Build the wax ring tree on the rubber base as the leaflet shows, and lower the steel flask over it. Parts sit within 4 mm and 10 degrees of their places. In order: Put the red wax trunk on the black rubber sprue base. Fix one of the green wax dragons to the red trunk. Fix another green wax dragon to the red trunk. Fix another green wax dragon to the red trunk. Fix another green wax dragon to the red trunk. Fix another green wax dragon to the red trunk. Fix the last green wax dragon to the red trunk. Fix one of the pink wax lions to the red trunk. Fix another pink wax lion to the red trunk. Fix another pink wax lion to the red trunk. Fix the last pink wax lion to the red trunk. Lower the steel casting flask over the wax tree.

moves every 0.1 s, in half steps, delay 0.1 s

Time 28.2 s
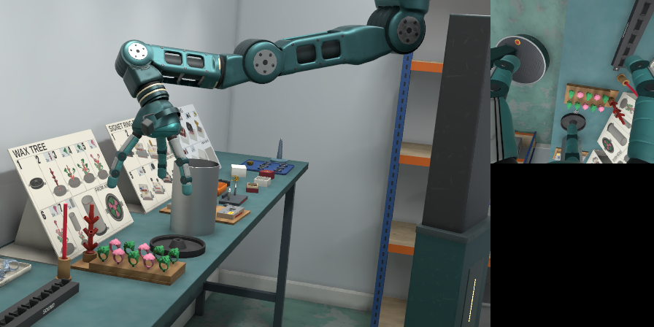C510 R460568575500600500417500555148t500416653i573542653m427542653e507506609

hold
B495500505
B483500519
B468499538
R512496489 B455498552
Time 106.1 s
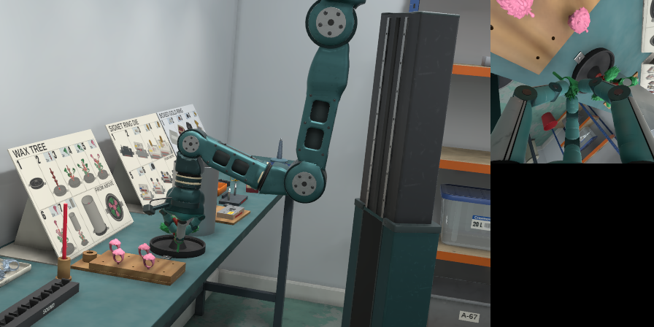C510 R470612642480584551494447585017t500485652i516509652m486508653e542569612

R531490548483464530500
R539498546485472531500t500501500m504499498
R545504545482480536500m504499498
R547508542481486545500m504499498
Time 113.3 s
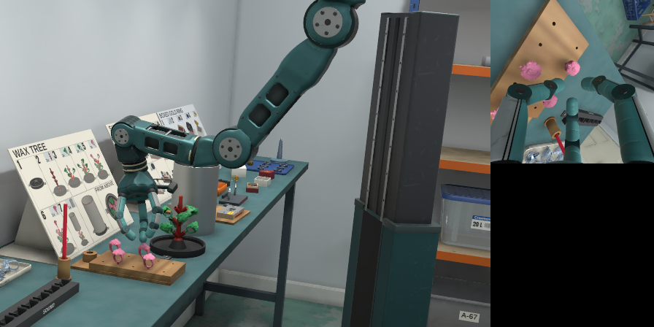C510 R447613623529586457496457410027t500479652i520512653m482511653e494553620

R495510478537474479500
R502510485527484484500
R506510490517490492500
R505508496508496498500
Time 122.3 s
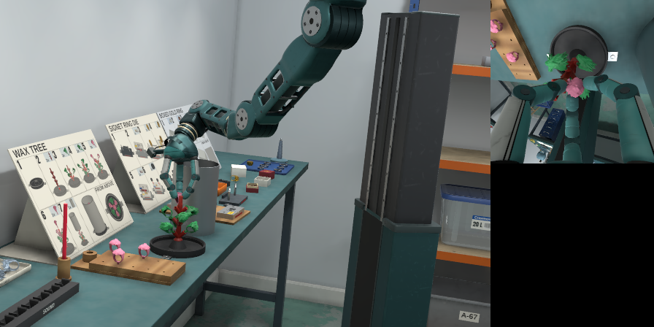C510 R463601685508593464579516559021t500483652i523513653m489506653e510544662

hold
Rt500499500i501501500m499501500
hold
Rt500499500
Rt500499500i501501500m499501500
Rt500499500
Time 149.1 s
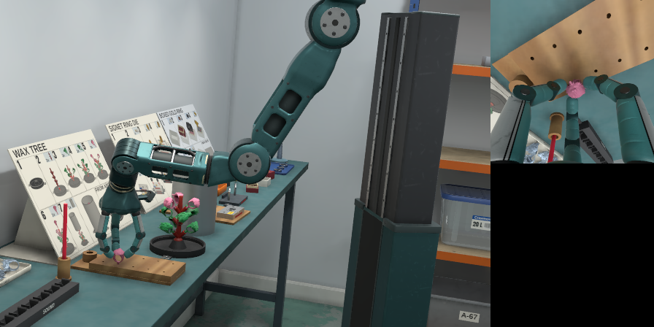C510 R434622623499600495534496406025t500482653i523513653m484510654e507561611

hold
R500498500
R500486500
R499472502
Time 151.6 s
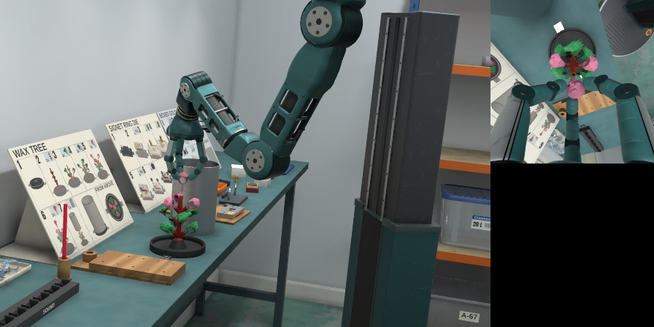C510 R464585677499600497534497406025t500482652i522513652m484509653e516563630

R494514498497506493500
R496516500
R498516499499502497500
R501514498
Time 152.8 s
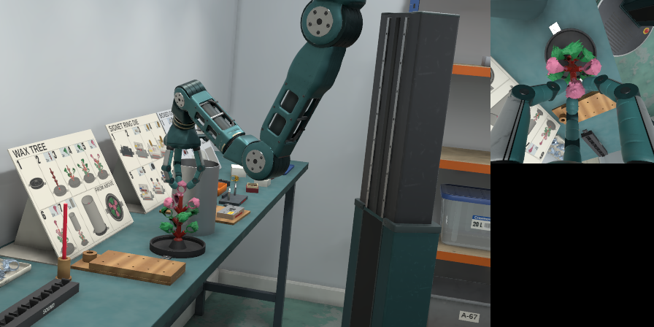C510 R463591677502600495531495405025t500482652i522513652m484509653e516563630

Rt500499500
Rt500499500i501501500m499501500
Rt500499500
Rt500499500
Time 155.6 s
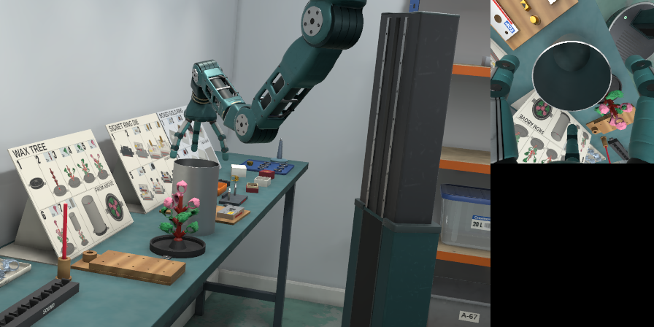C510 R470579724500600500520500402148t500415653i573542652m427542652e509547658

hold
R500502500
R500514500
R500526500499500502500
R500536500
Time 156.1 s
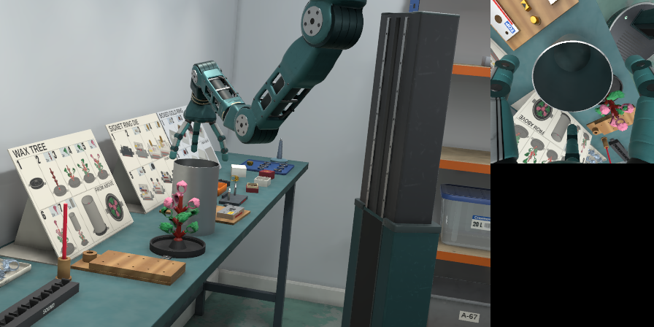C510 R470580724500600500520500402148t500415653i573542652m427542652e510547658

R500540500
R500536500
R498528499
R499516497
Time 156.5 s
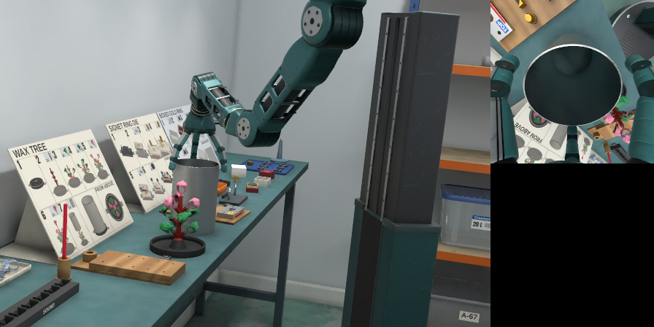C510 R470588724500600499520499402148t500415653i573542652m427542652e511549656

hold
R500500500
hold
Rt500503499i496498500m503498500
Rt500506499i495497500m505497500
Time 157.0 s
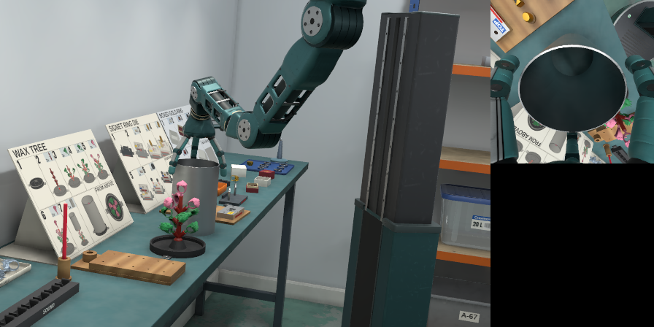C510 R470590724500600500520500402148t500415653i573542652m427542652e511549656

Rt500505500i495497501
Rt500504500i495497500m504498500
Rt500503500i495497500m504498500
Rt500503500m504498500
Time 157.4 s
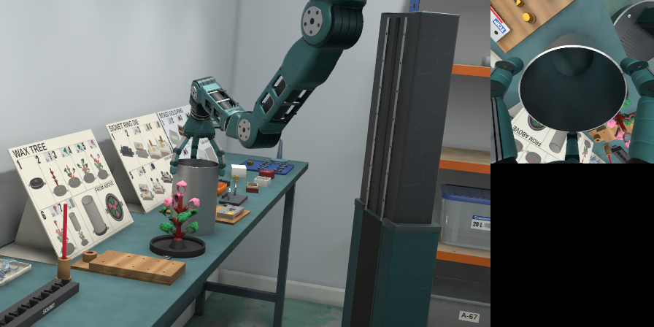C510 R470590724500600500520500402138t500422653i566538653m433538653e511549656

Rt500503500i496498500m504498500
Rt500503500i495497500m504498500
Rt500503500i499500500m504498500
Rt500504500m499500500
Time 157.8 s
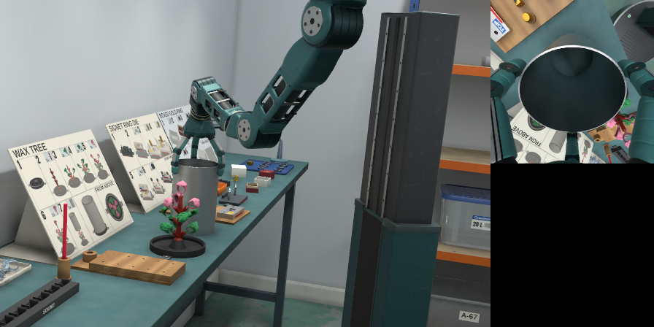C510 R470590724500600500520500402130t500425653i563536652m437536653e511549656

Rt500504500
Rt500500501i497498501m502499500
Rt500514502i478487502m522487502
Rt500530500i458476497m541476497
R500496500t500542497i446469490m553469490
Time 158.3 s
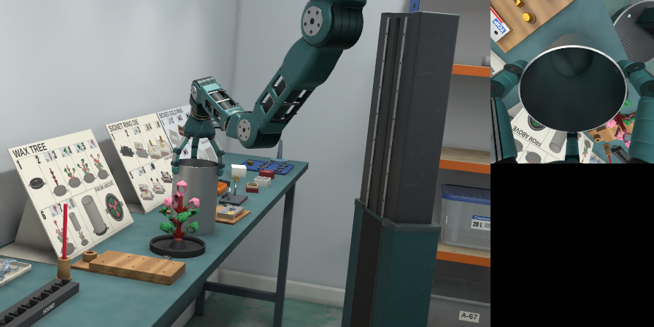C510 R470590724500600500520500402125t500429653i562536652m439535653e511549656

R500480500
R500458500
R499424502i447469490
R500396500
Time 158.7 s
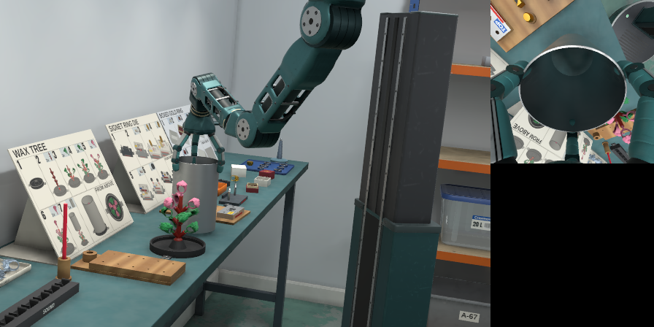C510 R470583724500600499520499402124t500430653i561535653m439535653e510548657

R501378498
R504376498
R501382498
R500388500
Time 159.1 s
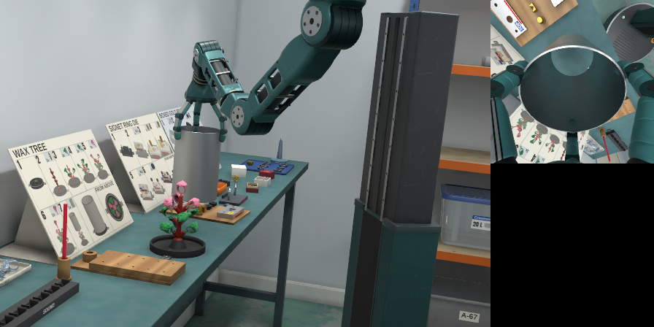C510 R470560724500600500520500402124t500430653i561535653m439535653e506540663

R500394500
R503406499
R504428498
R502448497
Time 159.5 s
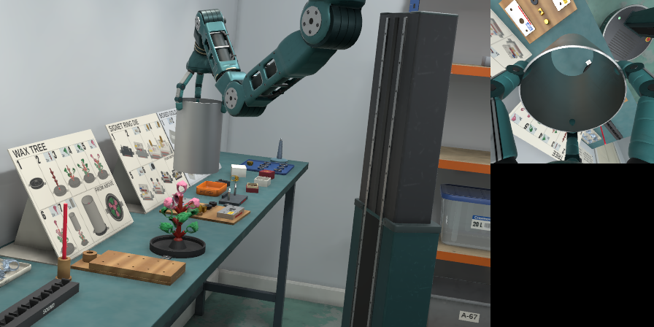C510 R470543724500600500520500402124t500430653i561535653m439535653e502532668

R502470497
hold
hold
hold
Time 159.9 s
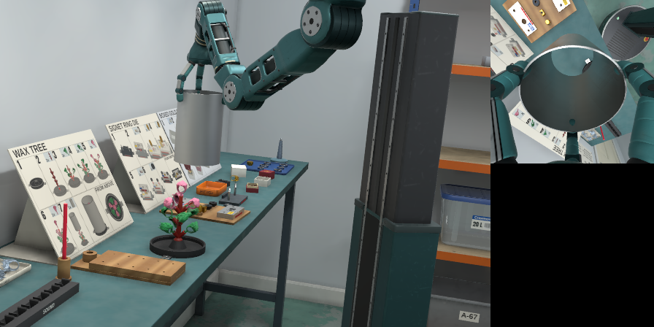C510 R470539724500600499520499402124t500430653i561535653m439535653e501528670

hold
R504488493
hold
hold
hold
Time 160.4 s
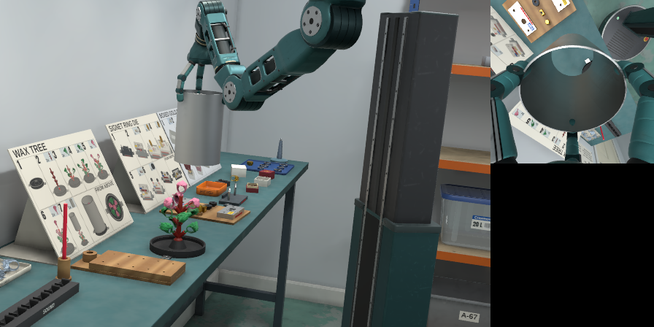C510 R470539724500600499520499402124t500430653i561535653m439535653e501529670

B499500501
Rt500540497m553471490 B492500508
Rm553471490 B480500522
R508488495m553471490 B466499539
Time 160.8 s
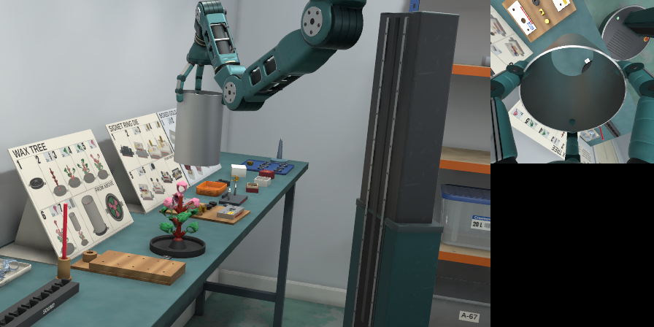C510 R469539722500600499522499403124t500430653i561535653m439535653e503529669

Rm553471490 B454498553
R515486495501498503500m553471490 B446497561
Rm553471490 B441496565
Rm553471490 B440496566
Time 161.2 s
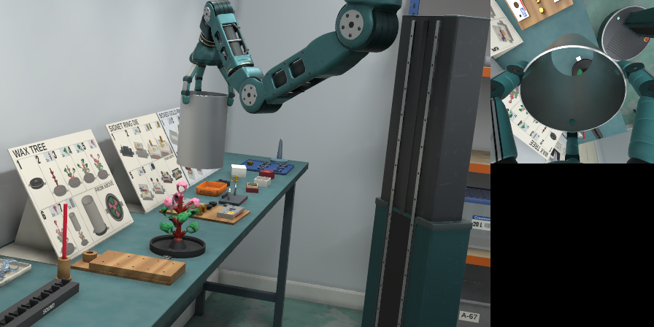C510 R475538710499600500540500408124t500430653i561535653m439535653e516529664

Rm553471490 B444497561
Rm553471490 B451497553
Rm553471490 B461498543
R498492496m553471490 B474499528
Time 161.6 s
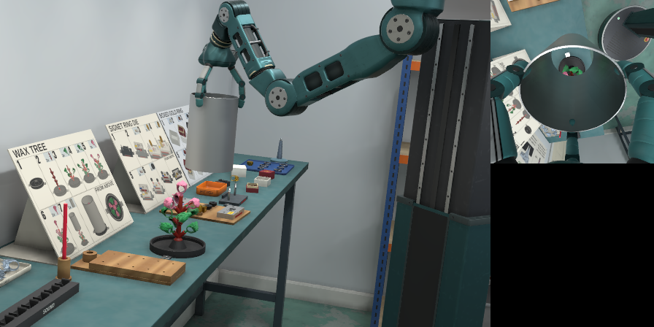C510 R481539701499600499555500417124t500430653i561535653m439535653e529529662

Rm553471490 B488499512
R498492496i447469490m553471490
Ri447469490m553471490
Ri447469490m553471490
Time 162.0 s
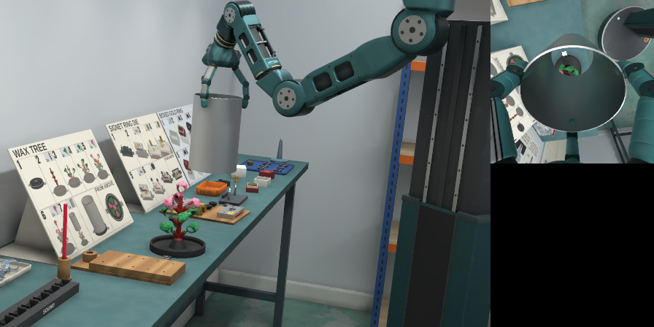C510 R482539700499600499557500418124t500430653i561535653m439535653e532529663

Ri447469490m554472490
Ri447469490m554472490
Ri447469490m554472490
R504490498i447469490m554472490
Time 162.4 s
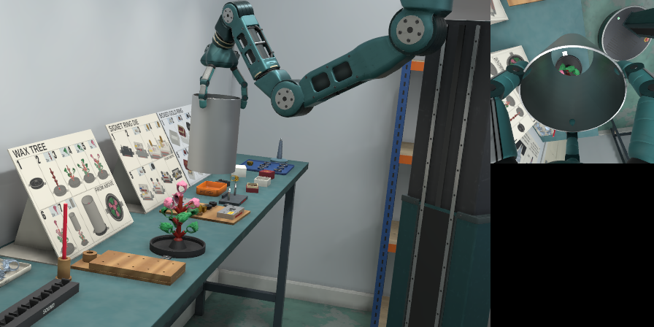C510 R482539701499600499557500418124t500430653i561535653m439535653e531529663

Ri447469490m554472490
Ri447469490m554472490
Ri447469490m554472490
R496490488500496500500i447469490m554472490
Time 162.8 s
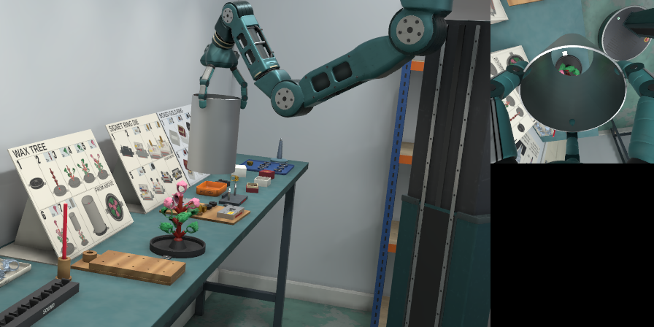C510 R482539700500600499557500418124t500430653i561535653m439535653e531529663

R484488473500492500500i447469490m554472490
R461488449500486500500i447469490m554472490
R444490428500482500500i447469490m554472490
R438490418500480500500i447469490m554472490
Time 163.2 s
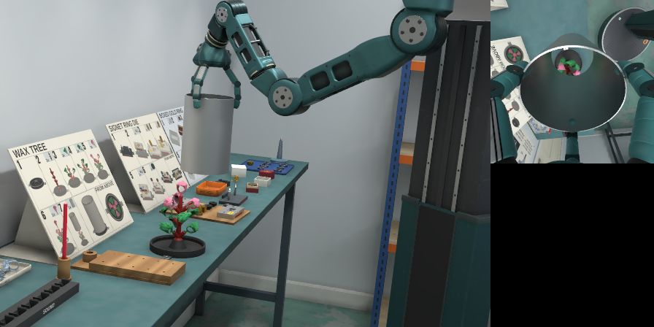C510 R474539691500600499565499424124t500430653i561535653m439535653e527527657

R445490422500480500500i447469490m554472490
R462488440499484502500i447469490m554472490
R481488462499490502500i447469490m554472490
R496488483i447469490m554472490
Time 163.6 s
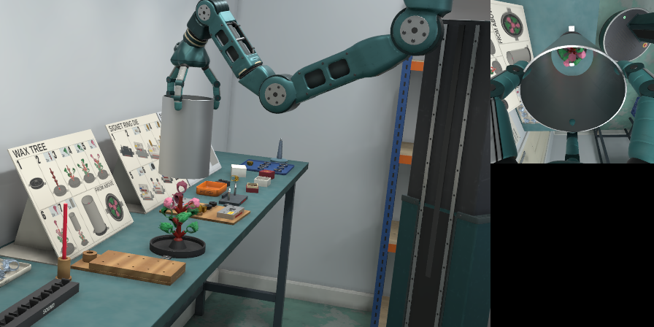C510 R464539677501600499573499432124t500430653i561535653m439535653e523525650

R503488495i447469490m554472490
Ri447469490m554472490
Ri447468490m554472490
R503492499i447468490m554472490
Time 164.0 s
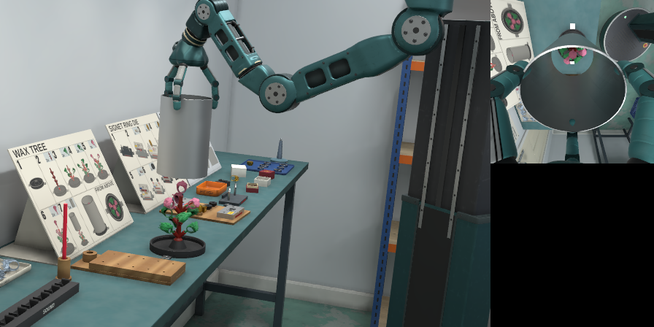C510 R464538677500600499574499432124t500430653i561535653m439535653e523525649

R504500498i447468490m554472490
R506512499i447468490m554472490
R506522499i447468490m554472490
R506526499i447468490m554473490
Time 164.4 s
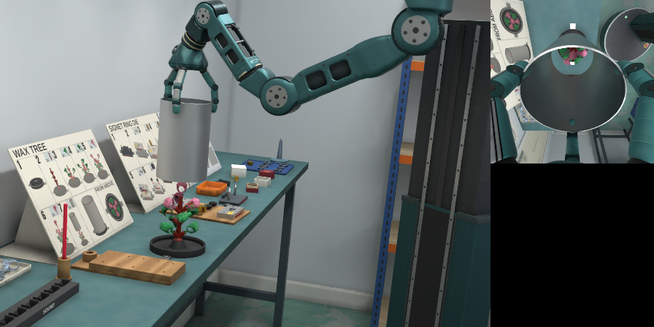C510 R464543676500600499573499432124t500430653i561535653m439535653e524528649

R506528499i447468490m554473490
R506528499i447468490m554473490
R504534498i447468490m554473490
R504540498i447468490m554473490
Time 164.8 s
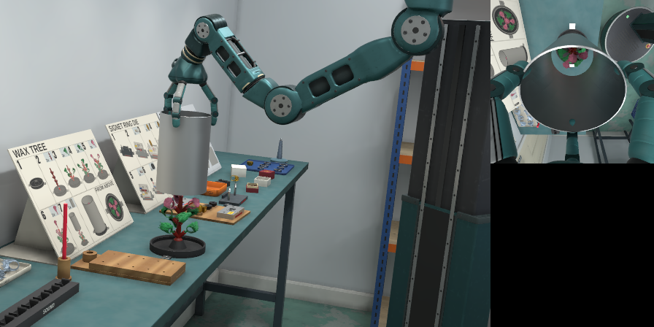C510 R464550676500600499574499432124t500430653i561535653m439535653e527532648

R504542498i447468490m554473490
R503544499i447468490m554473490
R503544499i447468490m554473490
R506544499t501540497i447468490m554473490
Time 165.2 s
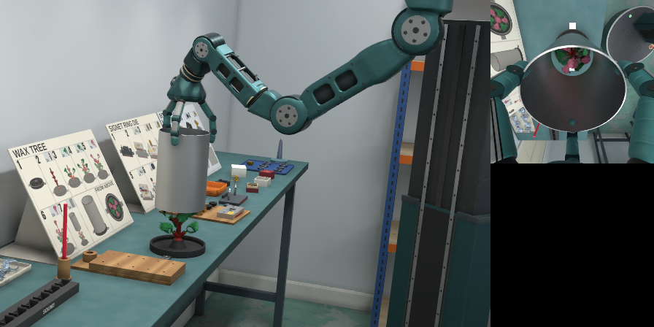C510 R464562676500600499574499432124t500430653i561535653m439535653e531537647

R506544499t501540497i447468490m554473490
R503542499i447468490m554473490
R503544499i447468490m554473490
R503544499i447468490m554473490
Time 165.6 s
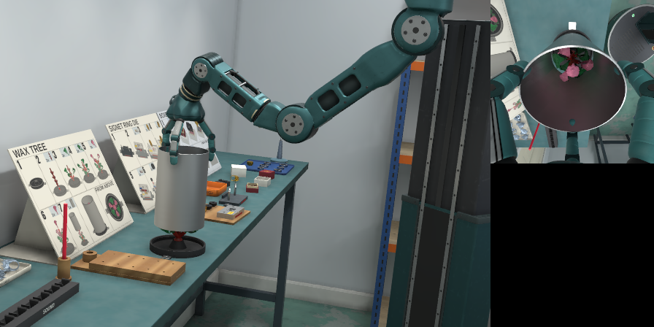C510 R464576676500600499574499432124t500430653i561535653m439535653e535543645

R504538498i447468490m554473490
R503528499i447468490m554473490
R503518499i447468490m554473490
R503510499i447468490m554473490
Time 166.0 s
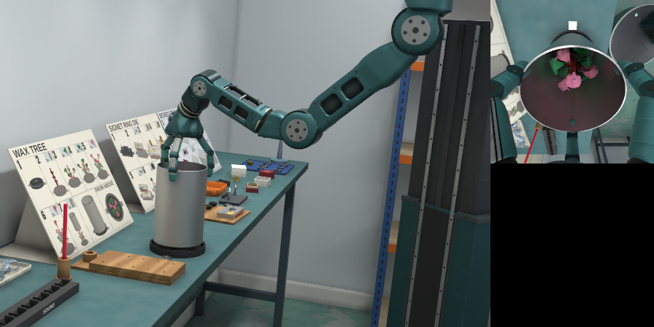C510 R464585676501600499574499432124t500430653i561535653m439535653e537545644

R503504499t501539497i447468490m554473490
R504506498i447468489m554473490
R504506498t501539497i447468489m554473490
R504504498i447468489m554473490
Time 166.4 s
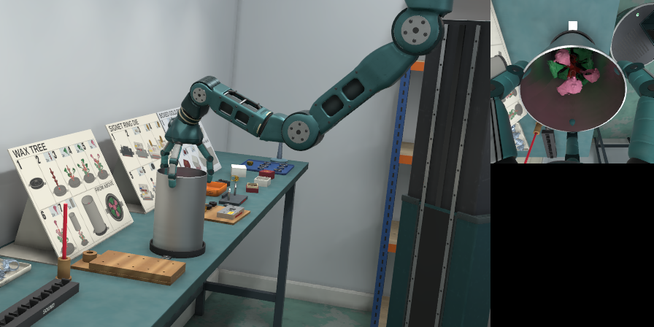C510 R464588676500600499574499432124t500430653i561535653m439535653e538546644

R503498499t501539497i447468489m554473490
Rt501539497i447468489m554473490
Rt501539497i447468489m554473490
Rt501539497i447468489m554473490
Rt501522501i462477498m539481498
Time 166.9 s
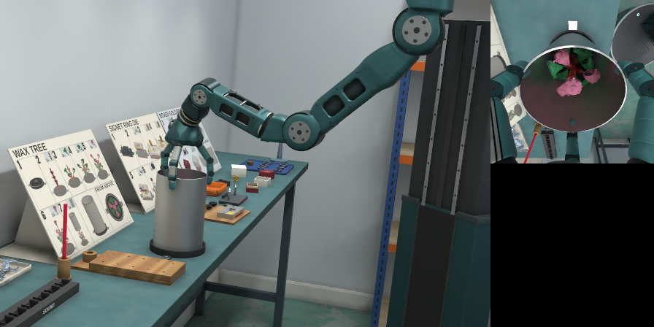C510 R464588676500600499574499432124t500430653i561535652m439535653e538546644

Rt500500503i503502502m497502502
Rt500505504i501501503m499501503
Rt500509505
Rt500505503i503502501m497502501
Rt500499502i508504499m493504499
